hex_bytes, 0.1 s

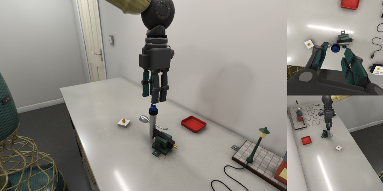R 36 174 395, 0 100 0, 46 0 -89, 48. Camera 1225, 0 42 91, 100 -1 0

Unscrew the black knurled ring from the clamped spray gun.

7FE80587480180084F926
